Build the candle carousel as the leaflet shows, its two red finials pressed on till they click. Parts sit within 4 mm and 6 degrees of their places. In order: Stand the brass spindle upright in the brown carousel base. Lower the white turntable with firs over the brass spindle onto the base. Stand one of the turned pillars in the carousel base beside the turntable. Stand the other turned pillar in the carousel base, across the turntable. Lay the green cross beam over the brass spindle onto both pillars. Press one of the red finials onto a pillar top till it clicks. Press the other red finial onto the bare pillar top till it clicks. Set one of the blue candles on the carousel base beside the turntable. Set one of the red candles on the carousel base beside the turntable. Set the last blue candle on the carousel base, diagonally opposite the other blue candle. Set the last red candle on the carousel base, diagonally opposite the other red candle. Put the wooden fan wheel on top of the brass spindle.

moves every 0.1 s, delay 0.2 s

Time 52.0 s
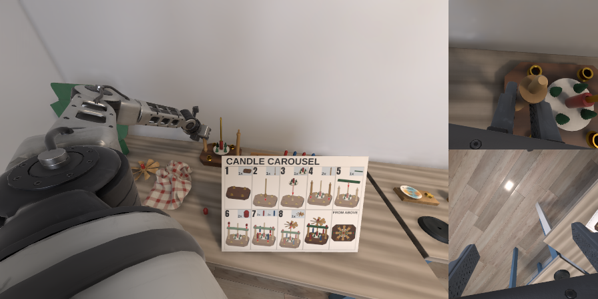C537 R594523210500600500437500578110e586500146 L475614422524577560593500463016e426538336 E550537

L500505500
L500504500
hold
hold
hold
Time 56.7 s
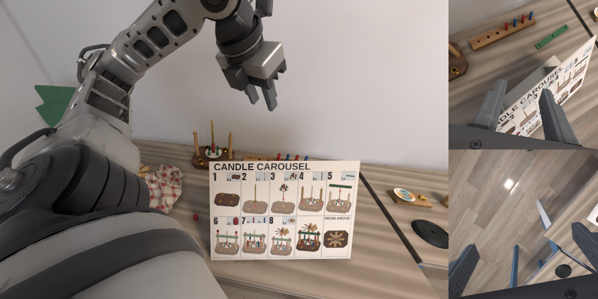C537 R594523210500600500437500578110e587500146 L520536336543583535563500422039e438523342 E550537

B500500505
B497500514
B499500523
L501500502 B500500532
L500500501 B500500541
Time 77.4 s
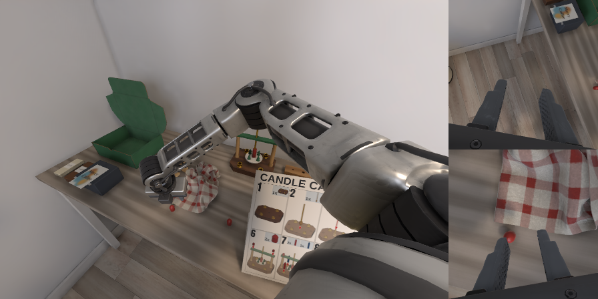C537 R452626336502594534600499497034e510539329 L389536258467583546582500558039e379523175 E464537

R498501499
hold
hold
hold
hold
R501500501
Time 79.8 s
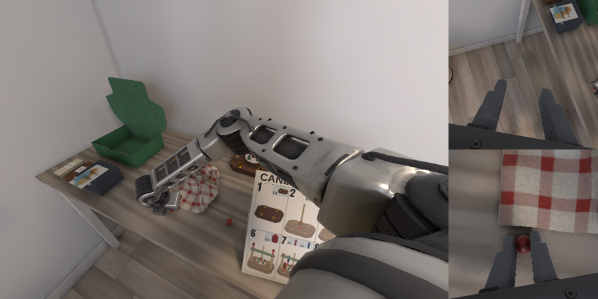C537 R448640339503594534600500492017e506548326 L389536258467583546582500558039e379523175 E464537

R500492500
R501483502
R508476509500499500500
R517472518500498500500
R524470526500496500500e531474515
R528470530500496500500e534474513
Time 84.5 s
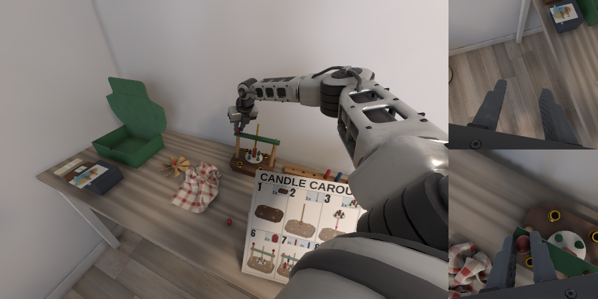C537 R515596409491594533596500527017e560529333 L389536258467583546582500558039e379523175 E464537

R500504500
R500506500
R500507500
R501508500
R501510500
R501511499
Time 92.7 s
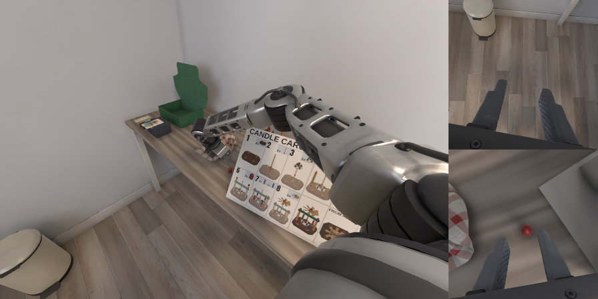C537 R502624385541587529558500418034e532541335 L389536258467583546582500558039e379523175 E464537

R500507500
hold
hold
R505510504
R509519507
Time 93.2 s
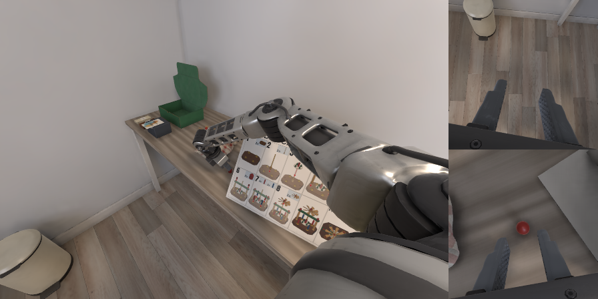C537 R502630385541587529558500418034e530545335 L389536258467583546582500558039e379523175 E464537

R511523507
R509519507
R505511504
R502504501
hold
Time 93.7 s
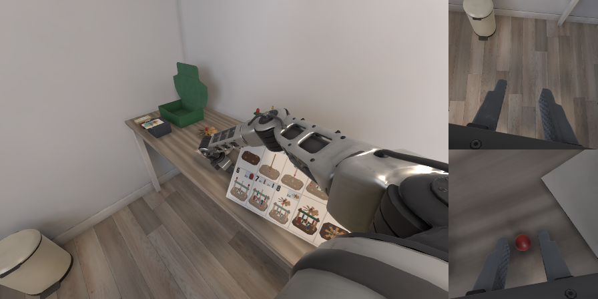C537 R506639388541587529558500418034e529552333 L389536258467583546582500558039e379523175 E464537

R500500500
R500500500500500500466
hold
hold
hold
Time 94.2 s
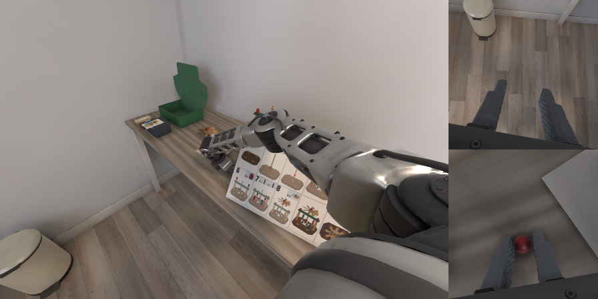C537 R506639388541587529558500418017e529552333 L389536258467583546582500558039e379523175 E464537

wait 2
R500492500
R499483501e505485503
R499471506500496500500e509477505
R499463511500491500500
R498457516500488500500
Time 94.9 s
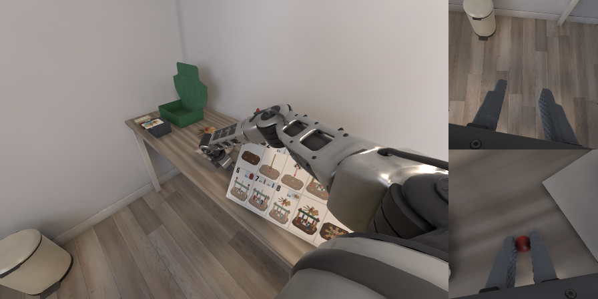C537 R506632389540586530560500420017e531546334 L389536258468583546582500558039e379523175 E464537

R497454519500486500500
R496452520500484500500
R496453520500484500500
R496453520500484500500
R496454519500484500500
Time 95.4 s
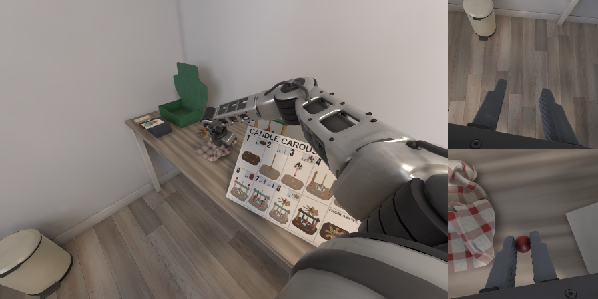C537 R504607399530587540579500439017e540532336 L389536258468583546582500558039e379523175 E464537

R497460517500486499500
R497468513500489499500
R499482508500494500500
R500494503
hold
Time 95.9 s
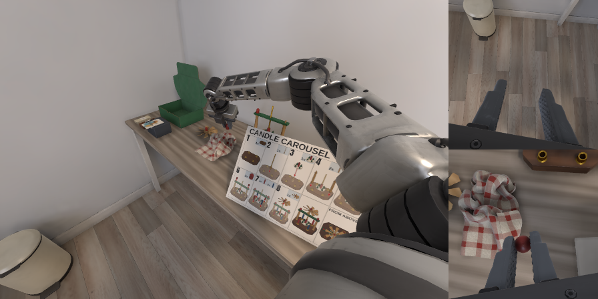C537 R503588407521587545591500458017e544525335 L389536258468583546582500558039e379523175 E464537

hold
B501500499
B506500492
B516500480
R501502501 B527499465
R501502502 L499501504 B536498451
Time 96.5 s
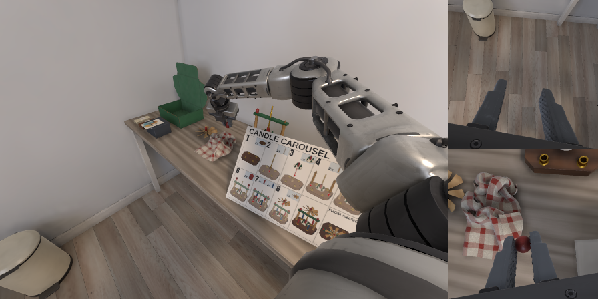C537 R503588407521586546591500458017e544525336 L389536258467583546582500558039e378524178 E464537

B544498441
R501501501 B550497434
B553497429
R501501501 B554496427
B553496429
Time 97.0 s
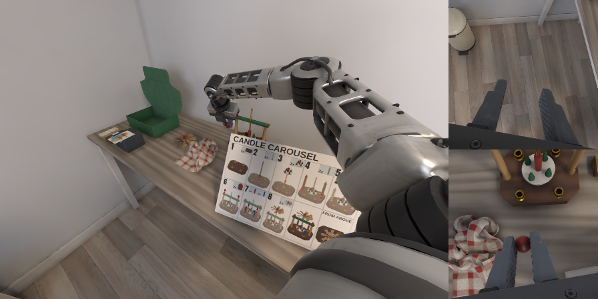C537 R503588407521587545591500458017e546525337 L389536258468583546582500558039e376523181 E464537

B549497435
B542498443
R499499499 B534498453
B525499466
B514500480
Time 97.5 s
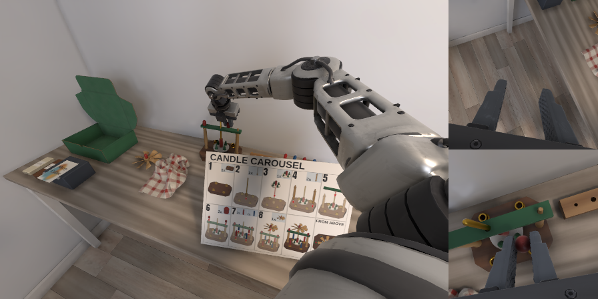C537 R504588407521587545591500458017e545525335 L389536258468583546582500558039e379523175 E464537

R499499498
R498498498 L501499496
hold
hold
hold
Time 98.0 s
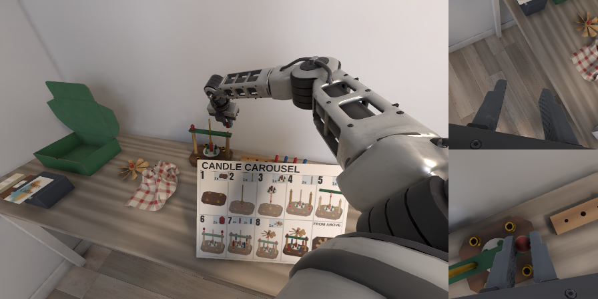C537 R503588407521587545591500458017e543525335 L389536258467583546582500558039e379523175 E464537

hold
hold
R500504500
R501508500
R501506500
hold
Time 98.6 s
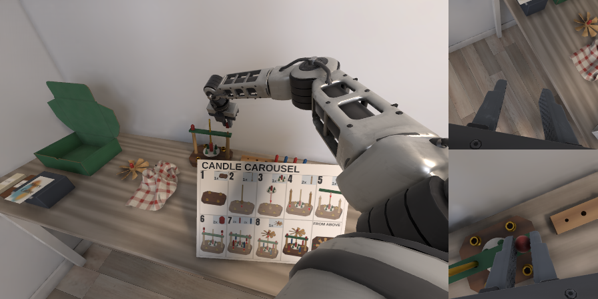C537 R503589407521587545591500458017e544526335 L389536258467583546582500558039e379523175 E464537

hold
R500503501
R500506501
R500507500
R500507500
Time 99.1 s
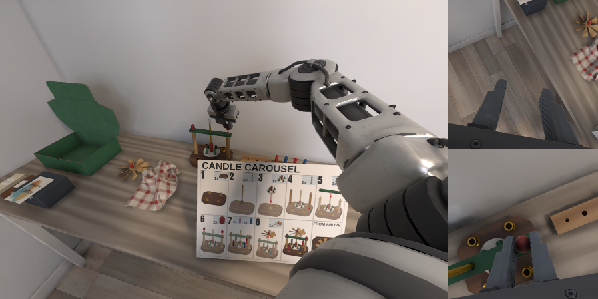C537 R503592407521587545591500458017e543527335 L389536258467583546582500558039e379523175 E464537

R500507500
R500506500
R500505500
R500505500
hold
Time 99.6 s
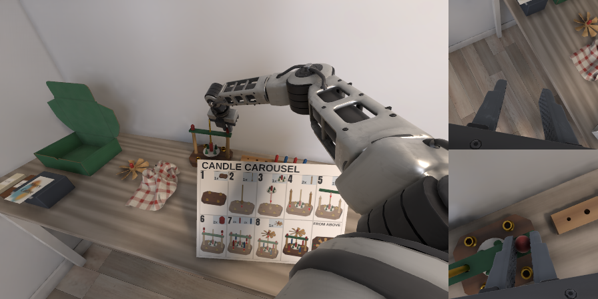C537 R503595407521587545591500458017e543528336 L389536258467583546582500558039e379523175 E464537

hold
hold
R500501500
R500502500
R500503500
R500503500
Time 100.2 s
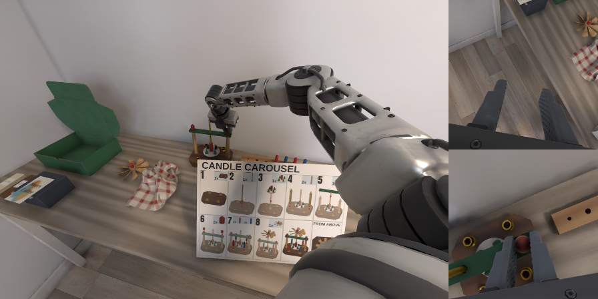C537 R503596407521587545591500458017e543529336 L389536258467583546582500558039e379523175 E464537

R500504500
R500506500
R500507500
R501509500
R501510500
R501512499
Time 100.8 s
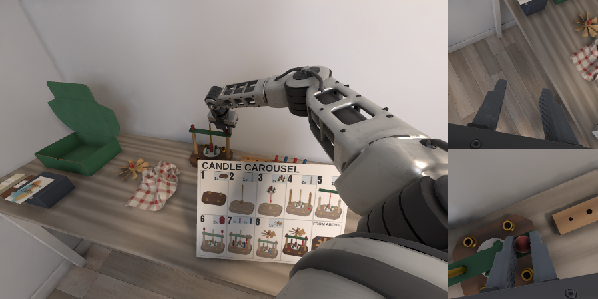C537 R503597408521586546591500458017e542529336 L389536258467583546582500558039e379523175 E464537

R501512499
R501514499
R501515500
R501515500
R500514500
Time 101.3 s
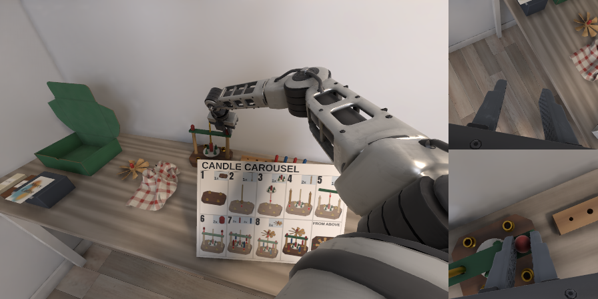C537 R503598408522586546591500458018e542530336 L389536258467583546582500558039e379524175 E464537

R501515499
R501516499
R501502501499500500500
hold
hold
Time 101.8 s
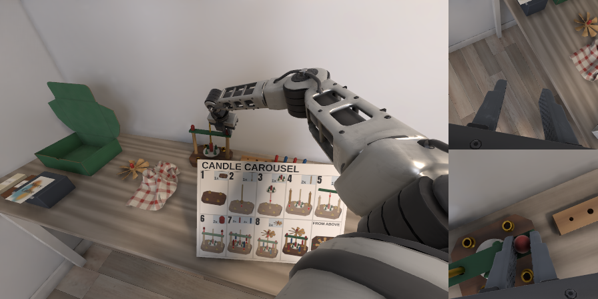C537 R503598408522586547591500458017e542530336 L389536258468583546582500558039e379523175 E464537

hold
hold
hold
R500501499499500500500
R500500499499500500517
hold
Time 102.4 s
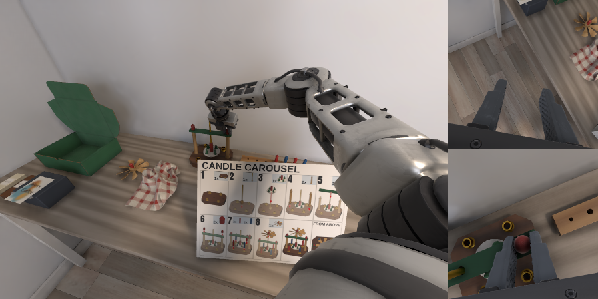C537 R503598408521586546591500458017e542530336 L389536258467583546582500558039e379523175 E464537

hold
hold
R500499499
R499495497
R498489494
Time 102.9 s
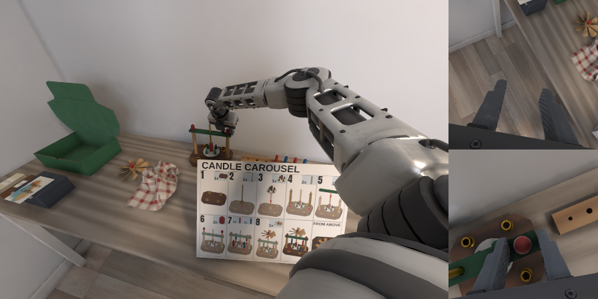C537 R503598408521586546591500458034e542530336 L389536258467583546582500558039e379523175 E464537

R497486492
R498485492500499500500
R509489493500497500500
R523494494501495500500
R538503497502492499500
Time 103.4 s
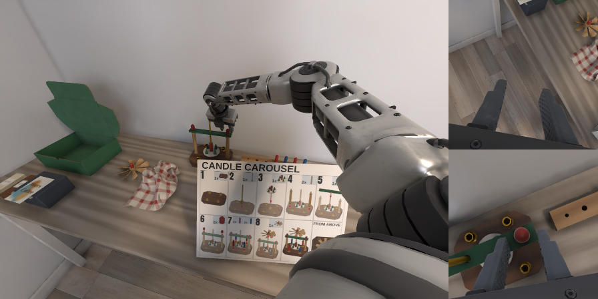C537 R502592404521586546591500459034e547526335 L389536258468583546582500558039e379523175 E464537

R545511501502491499492
R548515502502491499500
R548515502502490499500
R548515501502490500500
R548516498502490500500
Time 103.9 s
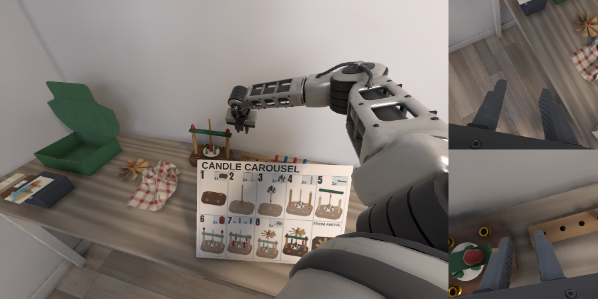C537 R524595403514584552596500474026e571528329 L389536258468583546582500558039e379523175 E464537

R548516496502490500500
R547515494502490499500
R547515491502490499500
R546515488502490500500
R545515485503490500500
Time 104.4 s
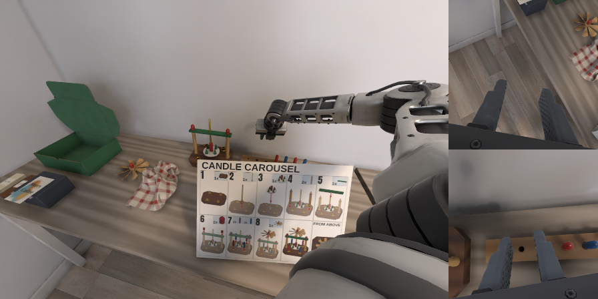C537 R553604400504582557600499494026e592535315 L389536258468583546582500558039e379523175 E464537

R544515483503490500500
R544515481502491500500
R543515479502491500500
R542515478502490500500
R541514479502490501500e514503470
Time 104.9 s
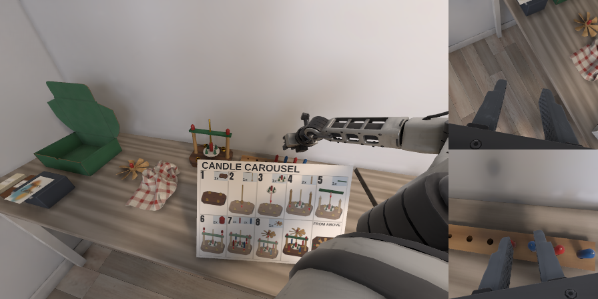C537 R577613390493579561599500513026e606539296 L389536258468583546582500558039e379523175 E464537

R537512482502492501500e510505476
R530510485502493500500
R516506492
hold
hold
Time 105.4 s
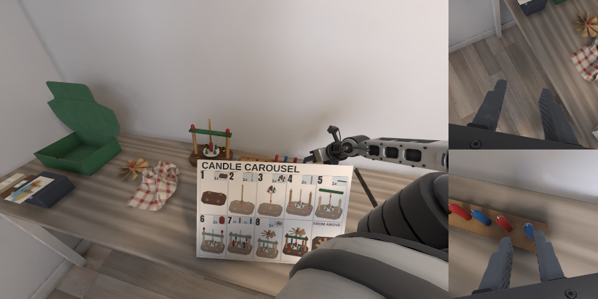C537 R594619381484577562597500526026e611541285 L389536258467583546582500558039e379523175 E464537

hold
R498507505
R497514511
R495517515500499500500e489498526
R495518514e487497528
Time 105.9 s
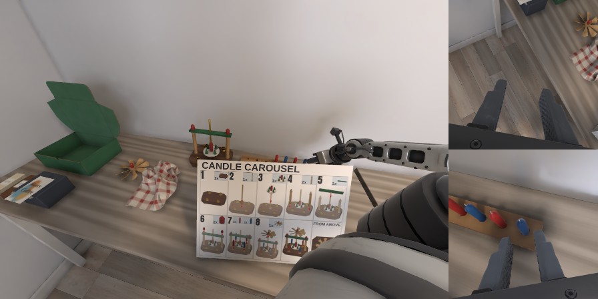C537 R593621383484577562597500526026e609541289 L389536258467583546582500558039e379523175 E464537

R496517513500500500500e487500524
R498513511e488499521
R499507507e492498513
Re497498505 L500500500
hold
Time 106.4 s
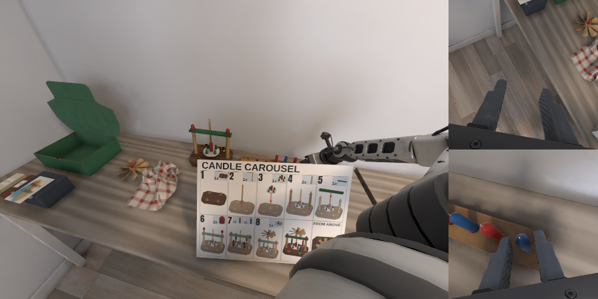C537 R592629390483577561596500527026e603540301 L389536258468583546582500558039e379523175 E464537

hold
hold
R500500500500500500474
hold
hold
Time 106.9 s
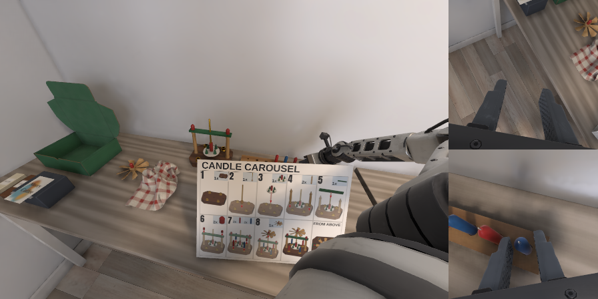C537 R592629390483577561596500527013e603540301 L389536258467583546582500558039e379523175 E464537

hold
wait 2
R500493499
R500486499
R500483499
R499480500
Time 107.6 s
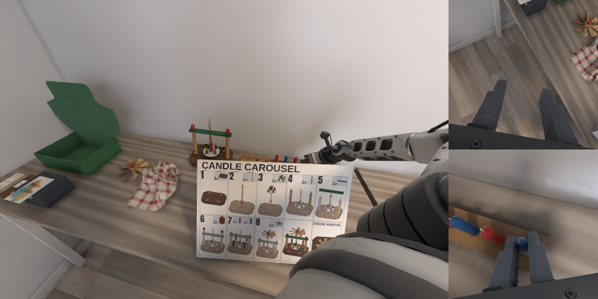C537 R592626389483577561596500526013e604539299 L389536258467583546582500558039e379523175 E464537

R500473501
R498466501
R486466501
R471471501500499500500
R459481502500498500500
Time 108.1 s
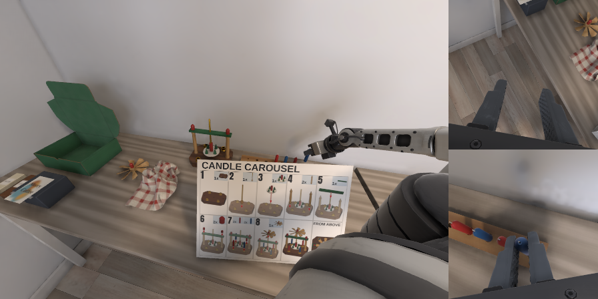C537 R589611390483577561596500526013e608536293 L389536258467583546582500558039e379523175 E464537

R452489503500497500500
R449492503500497500500
R449492503500497501500
R450492503500497501500
R450493503500498500500
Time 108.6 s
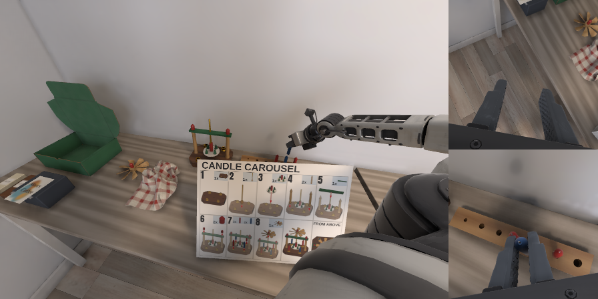C537 R564604391480577561595500531013e605535298 L389536258467583546582500558039e379523175 E464537

R449496502500498500500
R449500502500497500500
R450504503500497500500
R450508503500498500500
R451512502500498500500
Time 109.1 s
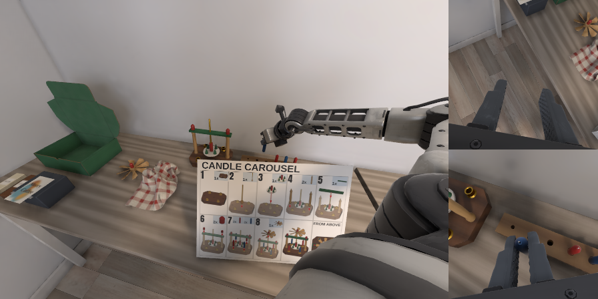C537 R536602393477577560593500536013e596537311 L389536258467583546582500558039e379523175 E464537

R451514502500497500500e470503526
R452515502500497500500e466506525
R452514503500498500500e464509523
R452517502499498500500e462509521
R453515502500497500500
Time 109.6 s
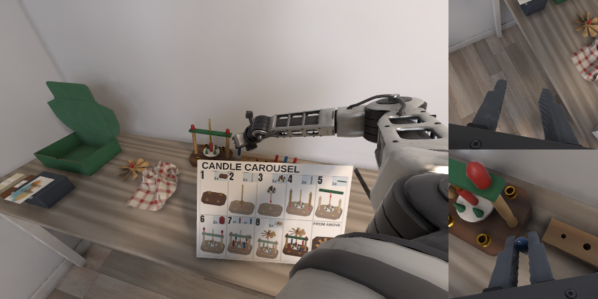C537 R507611395475578558592500540013e579541325 L389536258467583546582500558039e379524175 E464537

R459513502
R467511501500498500500
R481506501
hold
hold
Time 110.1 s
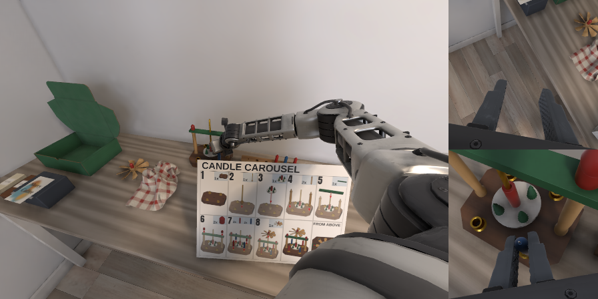C537 R490617396473578557590500543013e563546332 L389536258467583546582500558039e379524175 E464537

hold
hold
R500502499
R500505499
R500506500
R500505500
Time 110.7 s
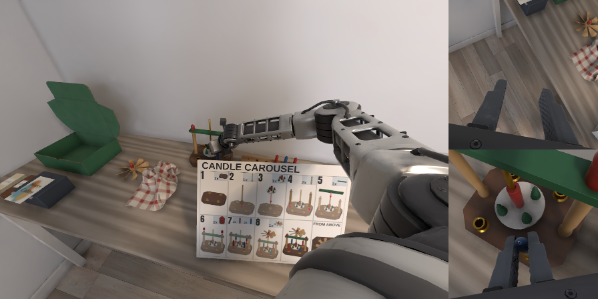C537 R490617396473578557590500543013e562546332 L389536258467583546582500558039e379524175 E464537

R500505500
R500505500
R500505500
R500506500
R501507500
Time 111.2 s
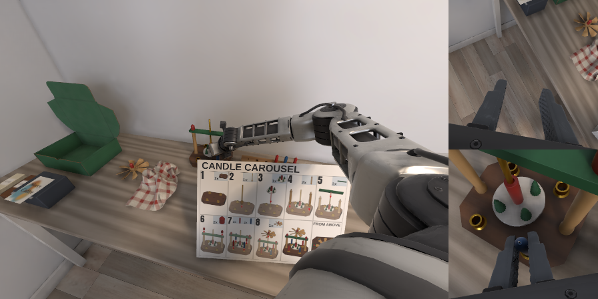C537 R490620396473578557590500543013e562547332 L389536258467583546582500558039e379523175 E464537

R501506500500500500500
R500505499
R500505499
hold
hold
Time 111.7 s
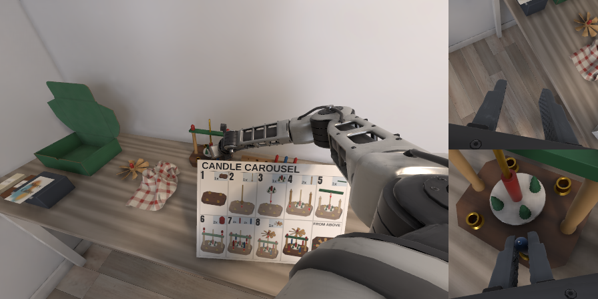C537 R490623396472577557590500543013e561549332 L389536258467583546582500558039e379524175 E464537

R501501500499500500513
hold
R500500500
hold
R500499499
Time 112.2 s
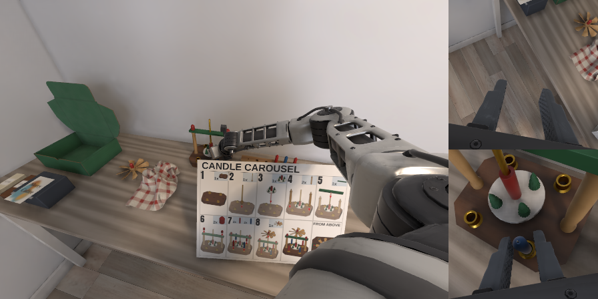C537 R490624396473578557590500543026e561549332 L389536258467583546582500558039e379524175 E464537

R502493496
R504487492
R505484488
R508483487
R517481491
